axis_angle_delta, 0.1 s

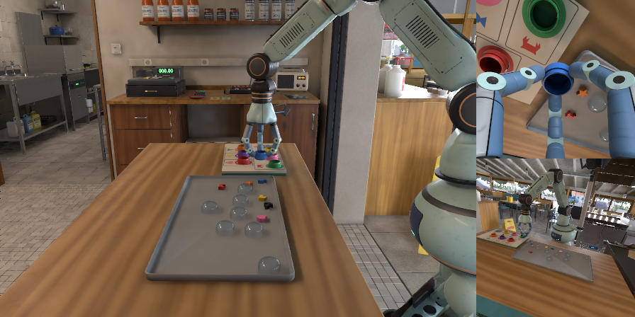R 510 -24 82, 0 1 -100, -37 93 1, 35, tips 0 -23 146, 24 12 146, -24 13 146. Base. Camera 177 991 389, 36 -89 -30, -93 -37 -1

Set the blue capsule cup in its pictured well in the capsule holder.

position: 1.4 -6.0 0.0; rotation: -0.96 -0.26 -0.05 0.5; gripper: 2.0; thumb: 0.0 0.1 -0.1; index: -0.6 -0.1 -0.1; middle: 0.5 -0.2 -0.2
base: 0.0 0.0 0.0
